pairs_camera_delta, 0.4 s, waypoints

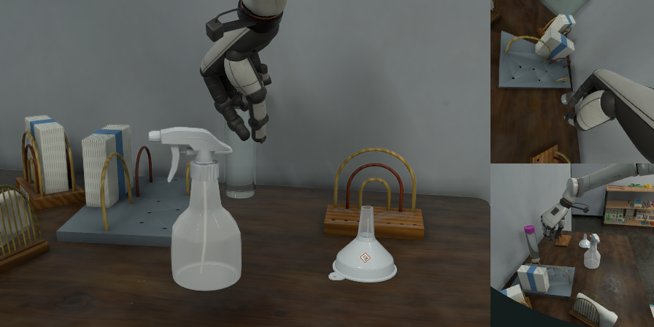R 7 -54 1095, 28 87 39, -64 -13 76, 3, tips 22 49 176, 22 84 178, 9 62 105, -14 57 94, -30 56 84. Camera 400, -1 -96 -27

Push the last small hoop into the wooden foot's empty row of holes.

position x=-71 y=-5 z=+23 rotation rx=+0.4 ry=-20.7 rz=-7.0 grip=+1 thumb thumb_x=+0 thumb_y=+0 thumb_z=+0 index index_x=+0 index_y=+0 index_z=+0 middle middle_x=+0 middle_y=+0 middle_z=+0 ring ring_x=+0 ring_y=+0 ring_z=+0 little little_x=+0 little_y=+0 little_z=+0
